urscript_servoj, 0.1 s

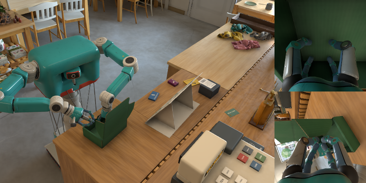R joints 82 73 -74 116 -93 33 57, 516 -146 984, 46 63 -62, -83 6 -55, 12, tips 0 -13 123, 13 0 123, 0 13 123, -13 0 123. L joints 92 22 -88 82 -87 75 42, 455 8 815, 0 0 -100, 82 -57 0, 61, tips 0 37 123, 38 0 123, 0 -38 123, -38 0 123. Torso joints 373. Base. Camera 1348 -644 1973, -55 55 -63, 68 73 5
servoj([1.4264, 1.2769, -1.2995, 2.0283, -1.6278, 0.5672, 0.9900]) # right
rq_move(231) # right
set_thumb([0.000, -0.013, 0.123]) # right
set_index([0.013, 0.000, 0.123]) # right
set_middle([0.000, 0.013, 0.123]) # right
set_ring([-0.013, 0.000, 0.123]) # right
servoj([1.6027, 0.3892, -1.5383, 1.4262, -1.5236, 1.3074, 0.7394]) # left
rq_move(131) # left
set_thumb([0.000, 0.037, 0.123]) # left
set_index([0.038, 0.000, 0.123]) # left
set_middle([0.000, -0.038, 0.123]) # left
set_ring([-0.038, 0.000, 0.123]) # left
set_torso([0.373])
set_base([0.000, 0.000, 0.0000])

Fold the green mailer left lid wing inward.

servoj([1.4534, 1.2535, -1.3078, 2.0075, -1.5655, 0.6365, 0.8976]) # right
rq_move(197) # right
set_thumb([0.000, -0.025, 0.123]) # right
set_index([0.025, 0.000, 0.123]) # right
set_middle([0.000, 0.025, 0.123]) # right
set_ring([-0.025, 0.000, 0.123]) # right
servoj([1.6053, 0.3983, -1.5392, 1.4384, -1.5230, 1.3083, 0.7430]) # left
rq_move(162) # left
set_thumb([0.000, 0.025, 0.123]) # left
set_index([0.028, 0.000, 0.124]) # left
set_middle([0.000, -0.026, 0.124]) # left
set_ring([-0.028, 0.000, 0.124]) # left
set_base([0.000, 0.000, -0.0001])
